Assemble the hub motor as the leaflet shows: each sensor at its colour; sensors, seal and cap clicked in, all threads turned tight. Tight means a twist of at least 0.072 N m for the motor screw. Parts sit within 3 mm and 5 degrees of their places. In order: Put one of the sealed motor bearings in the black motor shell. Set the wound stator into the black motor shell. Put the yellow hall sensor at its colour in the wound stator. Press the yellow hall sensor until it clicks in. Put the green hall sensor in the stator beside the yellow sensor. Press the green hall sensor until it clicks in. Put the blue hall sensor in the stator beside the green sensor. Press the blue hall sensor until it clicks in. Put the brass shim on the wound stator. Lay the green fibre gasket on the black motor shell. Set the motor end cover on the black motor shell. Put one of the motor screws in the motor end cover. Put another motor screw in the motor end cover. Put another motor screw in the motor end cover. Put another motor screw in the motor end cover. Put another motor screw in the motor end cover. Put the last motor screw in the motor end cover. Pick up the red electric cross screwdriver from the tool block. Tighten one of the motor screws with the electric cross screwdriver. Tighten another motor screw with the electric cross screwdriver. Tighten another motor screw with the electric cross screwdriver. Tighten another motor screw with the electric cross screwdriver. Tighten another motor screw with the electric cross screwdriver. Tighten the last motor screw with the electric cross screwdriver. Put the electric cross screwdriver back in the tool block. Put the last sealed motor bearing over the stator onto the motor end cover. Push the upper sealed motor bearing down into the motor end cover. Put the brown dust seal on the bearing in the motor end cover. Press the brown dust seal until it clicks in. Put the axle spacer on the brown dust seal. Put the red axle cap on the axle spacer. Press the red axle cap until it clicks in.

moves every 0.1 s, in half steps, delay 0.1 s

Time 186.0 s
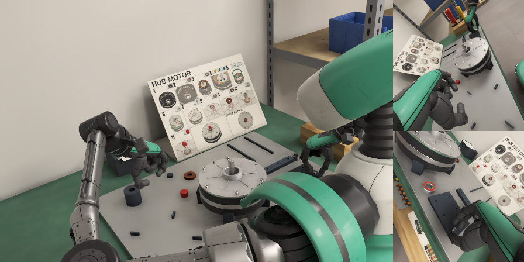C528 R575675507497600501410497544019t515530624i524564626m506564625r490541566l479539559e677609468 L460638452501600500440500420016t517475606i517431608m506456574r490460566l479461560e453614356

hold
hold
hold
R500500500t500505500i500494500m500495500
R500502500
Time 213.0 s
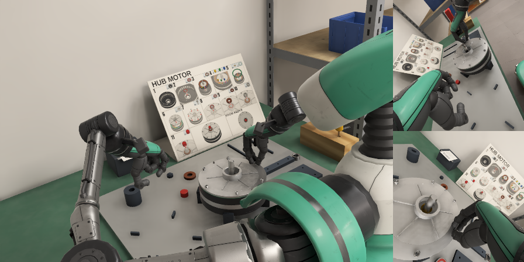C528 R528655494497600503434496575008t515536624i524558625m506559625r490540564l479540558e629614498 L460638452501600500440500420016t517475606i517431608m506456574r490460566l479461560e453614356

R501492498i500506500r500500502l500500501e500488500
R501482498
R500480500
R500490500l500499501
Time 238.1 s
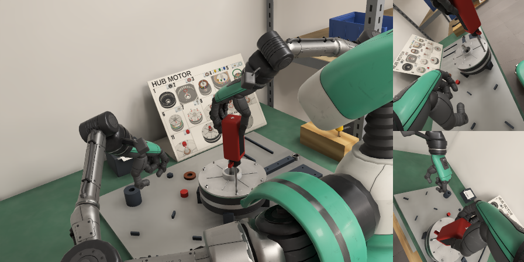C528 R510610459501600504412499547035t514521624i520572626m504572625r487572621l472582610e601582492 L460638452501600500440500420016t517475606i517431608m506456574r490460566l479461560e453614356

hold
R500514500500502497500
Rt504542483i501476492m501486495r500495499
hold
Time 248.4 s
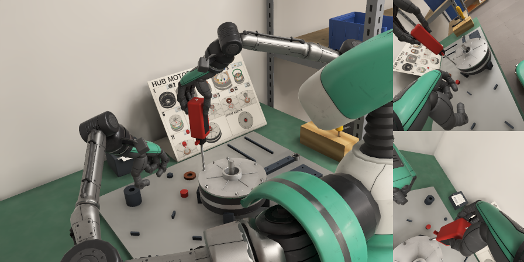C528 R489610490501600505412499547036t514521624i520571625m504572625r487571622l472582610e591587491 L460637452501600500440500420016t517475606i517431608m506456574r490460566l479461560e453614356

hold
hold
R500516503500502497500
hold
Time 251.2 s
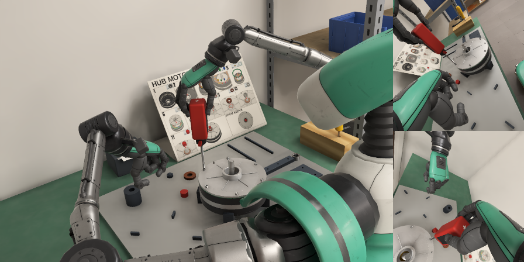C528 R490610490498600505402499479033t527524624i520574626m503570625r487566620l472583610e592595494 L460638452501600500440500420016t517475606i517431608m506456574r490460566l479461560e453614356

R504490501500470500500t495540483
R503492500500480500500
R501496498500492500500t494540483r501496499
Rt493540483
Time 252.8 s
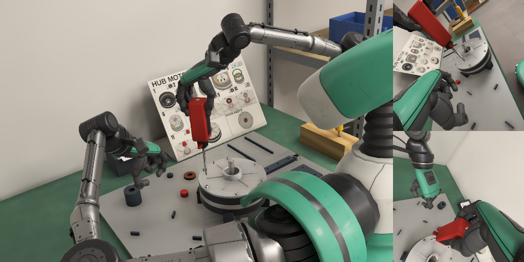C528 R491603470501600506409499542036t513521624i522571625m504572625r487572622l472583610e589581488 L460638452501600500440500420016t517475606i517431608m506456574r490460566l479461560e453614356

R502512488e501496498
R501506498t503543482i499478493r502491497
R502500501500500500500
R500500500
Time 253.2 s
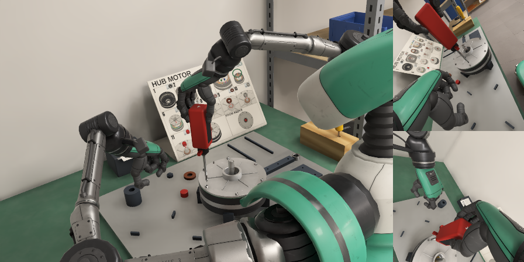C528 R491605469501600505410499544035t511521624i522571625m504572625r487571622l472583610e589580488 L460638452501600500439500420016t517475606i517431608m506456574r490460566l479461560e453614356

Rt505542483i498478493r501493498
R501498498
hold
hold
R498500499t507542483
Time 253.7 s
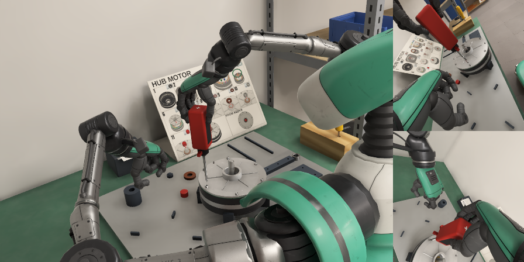C528 R491606469502600505410499543035t511521624i522571625m504572625r487571621l472583610e589580488 L460638452501600500440500420016t517475606i517431608m506456574r490460566l479461560e453614356

R498504499
R498506499
R498506499
R501506498
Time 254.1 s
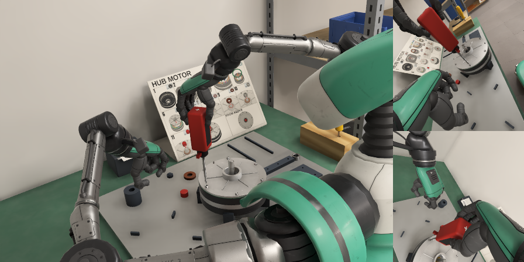C528 R490607468501600505410499543035t512521624i522571625m504572625r487571621l472583610e589581488 L460638452501600500440500420016t517475606i517431608m506456574r490460566l479461560e453614356

R501506498
Rt507543483i498477493
hold
hold
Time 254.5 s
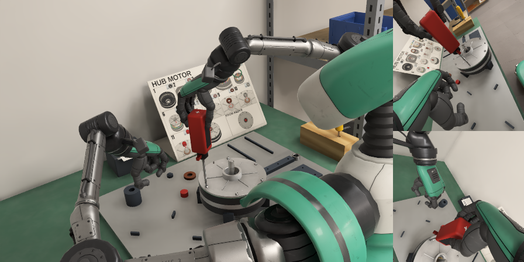C528 R491608468501600505410499543035t514521624i521572626m504572625r487570621l472583610e589582488 L460638452501600500440500420016t517475606i517431608m506456574r490460566l479461560e453614356

R501492498
R503488500
R503488500
hold
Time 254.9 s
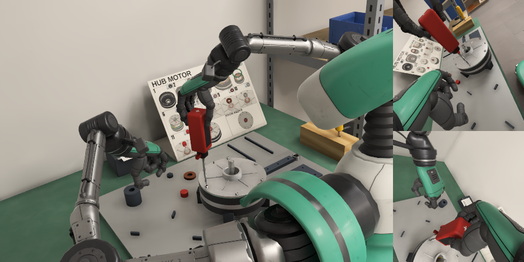C528 R491607468502600505410499543035t515522624i520572626m504572625r487570621l472583610e589581488 L460638452501600500440500420016t517475606i517431608m506456574r490460566l479461560e453614356

R501498498
R501502498
R501504498
R501506498
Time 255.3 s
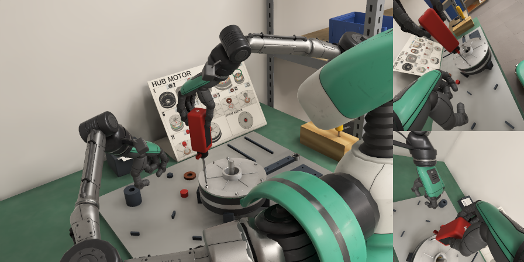C528 R491608468501600505410499543035t515522624i520572626m504572625r487570621l472583610e589582488 L460638452501600500440500420016t517475606i517431608m506456574r490460566l479461560e453614356

hold
hold
hold
R500492500
R502488501
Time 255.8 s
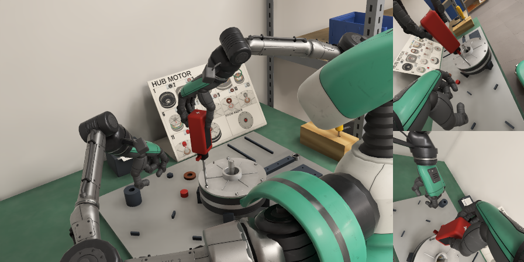C528 R491608468502600505410499543035t515522624i520572626m504572625r487570621l472583610e589582488 L460638452501600500440500420016t517475606i517431608m506456574r490460566l479461560e453614356

R503488503497500500500
R503492505496500502500
R503496505496500502500
R503496503
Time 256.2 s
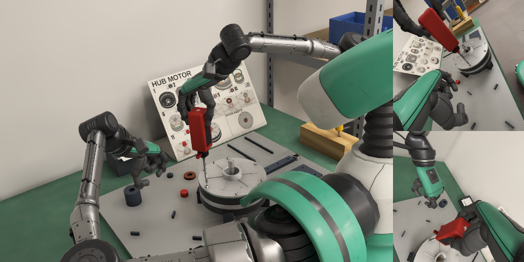C528 R491607469501600503410499543035t515522624i520572626m504572625r487570621l472583610e590582489 L460638452501600500440500420016t517475606i517431608m506456574r490460566l479461560e453614356

hold
hold
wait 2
R500498500
R500500497
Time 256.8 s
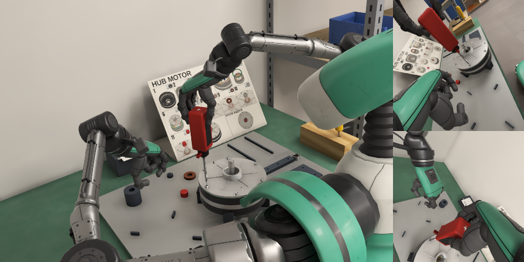C528 R491607469501600503410500543035t515522624i520572626m504572625r487570621l472583610e590582489 L460638452501600500440500420016t517475606i517431608m506456574r490460566l479461560e453614356

hold
R500500497t503542482i500475492r501495499
R500502500
R500506500
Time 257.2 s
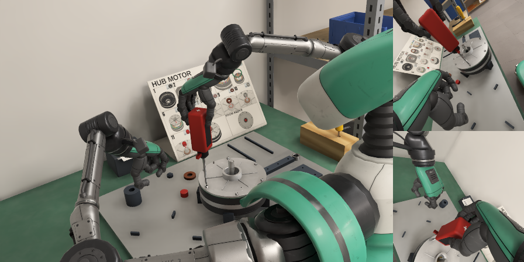C528 R491608469501600503410500543035t515521624i522572626m504572625r487570621l472583610e590583489 L460638452501600500440500420016t517475606i517431608m506456574r490460566l479461560e453614356

hold
hold
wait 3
R501500498
R501506498
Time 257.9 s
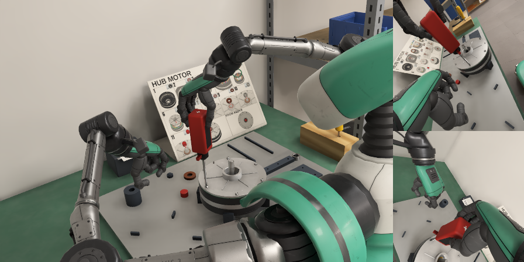C528 R491609469501600503410499543035t514521624i522572626m504572625r487570621l472583610e590583489 L460638452501600500440500420016t517475606i517431608m506456574r490460566l479461560e453614356

R501510498500502500500
R503514500
R502516501
hold
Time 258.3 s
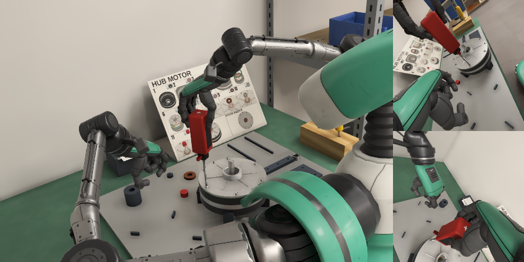C528 R491609469500600503410498544035t514521624i522572626m504572625r487570621l472583610e590583489 L460637452501600500440500420016t517475606i517431608m506456574r490460566l479461560e453614356

hold
R499514502498502499500
R500514500
hold
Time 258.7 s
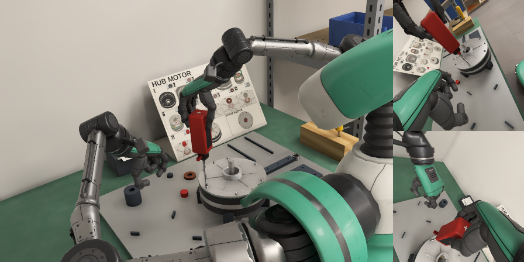C528 R491609469500600503411498545035t514521624i522572626m504572625r487570621l472583610e590583489 L460638452501600500440500420016t517475606i517431608m506456574r490460566l479461560e453614356

R500516500t506542482
R500514500500502497500
hold
R499514502
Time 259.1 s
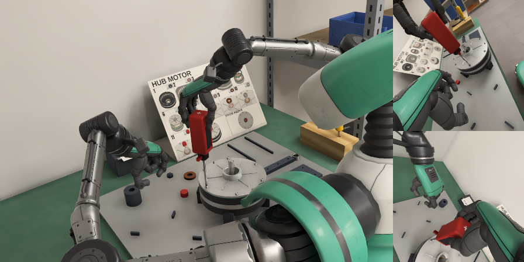C528 R491609469500600503411499546035t515521624i522572626m504572625r487570621l472583610e590583489 L460638452501600500440500420016t517475606i517431608m506456574r490460566l479461560e453614356

hold
R502514501
hold
R502516501498502499500
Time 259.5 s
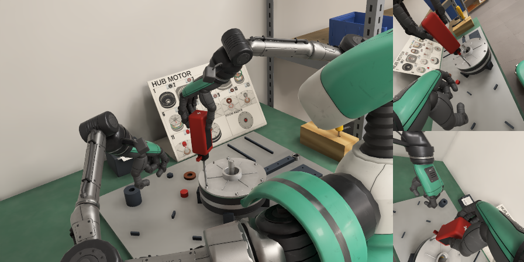C528 R491609469500600503411499546035t515521624i522572626m504572625r487570621l472583610e590583489 L460638452501600500440500420016t517475606i517431608m506456574r490460566l479461560e453614356

hold
R500514500
hold
R499514502500502497500
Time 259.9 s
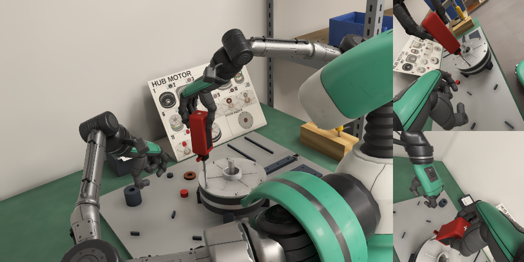C528 R491609469500600503412499547035t515521624i522572626m504572625r488569621l472583610e590583489 L460638452501600500440500420016t517475606i517431608m506456574r490460566l479461560e453614356

hold
R500516500
hold
hold
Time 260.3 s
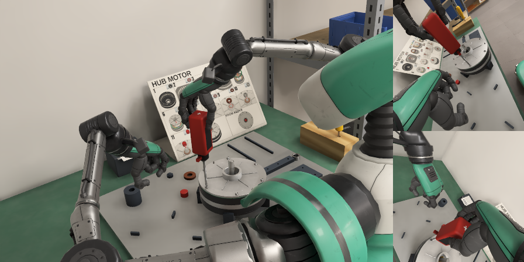C528 R491610469500600503412499547035t515521624i522572626m504572625r488569621l472583610e590583489 L460637452501600500440500420016t517475606i517431608m506456574r490460566l479461560e453614356

R500514503498502499500
hold
R502516501
R500516500
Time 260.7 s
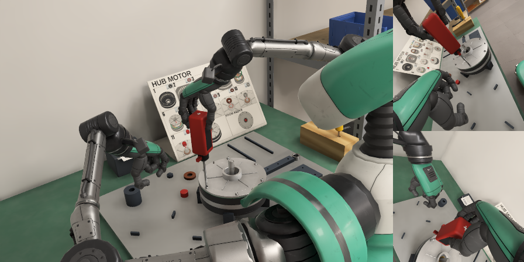C528 R491610469500600503412498548035t515521624i522572626m504572625r488569621l472583610e590583489 L460638452501600500440500420016t517475606i517431608m506456574r490460566l479461560e453614356

R500514500500502497500
hold
R499516502
hold
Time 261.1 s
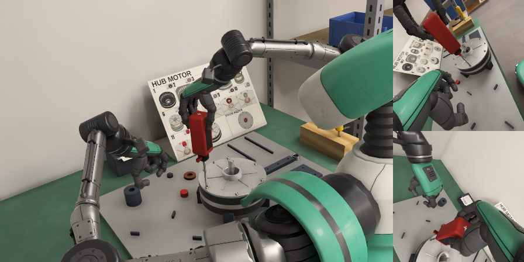C528 R491610469500600503413499549035t515521624i522572626m504572625r488569621l472583610e590583489 L460638452501600500440500420016t517475606i517431608m506456574r490460566l479461560e453614356

hold
R502514501498502499500
hold
hold
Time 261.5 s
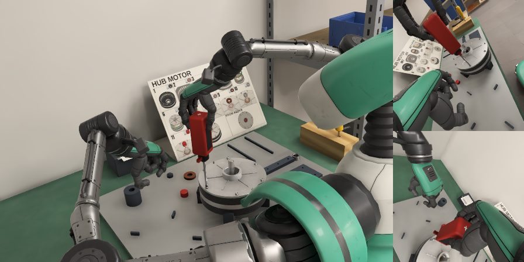C528 R491610469500600503413498549035t512521624i522571625m504573625r488571621l472583610e590583489 L460637452501600500440501420016t517475606i517431608m506456574r490460566l479461560e453614356

hold
R499498502500500500500t511543482r501494499
hold
Rt518544482i497481493
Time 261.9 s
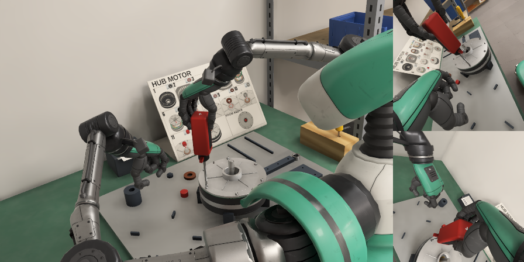C528 R491610468500600503412498547034t502520623i523566625m505573625r488574622l472583610e590584489 L460638452501600500440501420016t517475606i517431608m506456574r490460566l479461560e453614356

Rt523545482i497483494r500492498
Rt525545481
hold
R503498503500498500500t527546481
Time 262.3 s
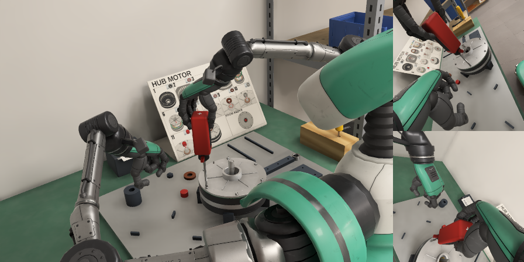C528 R491610469499600503411498546034t503521623i522567625m506573625r487573622l472583610e590584489 L460638452501600500440501420016t517475606i517431608m506456574r490460566l479461560e453614356

R503498503500484500500
R502498501500476500500
R503498500500474500500
R501498498500472500500t522545480i498479493
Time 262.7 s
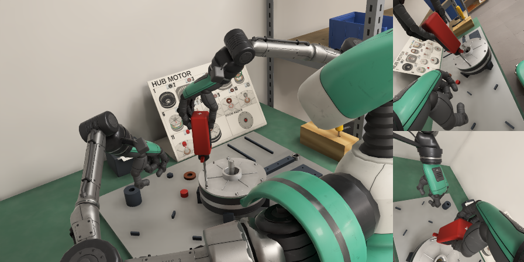C528 R492610469499600503404498527036t511521624i521570625m505573625r487571621l472583610e592587491 L460638452501600500439500420016t517475606i517431608m506456574r490460566l479461560e453614356

R501498498500472500500
R501498498500472500500
R501498498500472500500
R501498498500472500500t512543480i498474491
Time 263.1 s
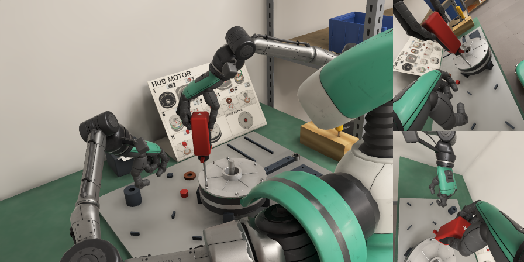C528 R492610469499600502400499503035t521522624i521573626m504572625r488567621l472583610e593591493 L460638452501600500440500420016t517475606i517431608m506456574r490460566l479461560e453614356

R501498498502472501500e500510503
R501496498500470500500t507542481r500498500
R501494498500470500500t504541482i501474492
R503492500500470500500
